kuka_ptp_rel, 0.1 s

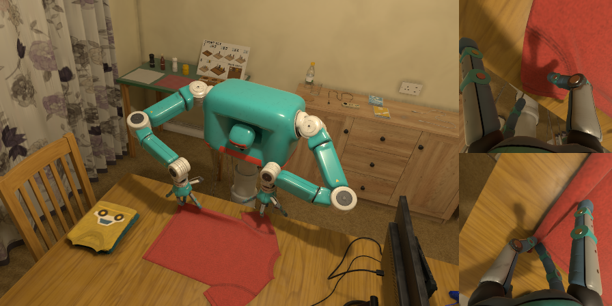R joints 67 41 -82 105 80 -80 71, 366 -142 53, -15 -2 -99, 98 11 -15, 0, tips 0 -6 124, 83 0 119, 0 7 123, -83 0 119. L joints 40 50 -66 141 -124 98 98, 233 195 67, -3 1 -100, 99 11 -3, 54, tips 0 33 123, 96 0 109, 0 -34 123, -96 0 109. Torso joints 444. Base. Camera 1237 476 1056, -75 -35 -56, -47 88 7

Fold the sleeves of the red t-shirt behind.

L: PTP_REL {A1 -0.85, A2 -0.14, A3 -0.94, A4 -0.15, A5 -1.87, A6 -0.47, A7 -0.05}
L: GRIP(52.0)
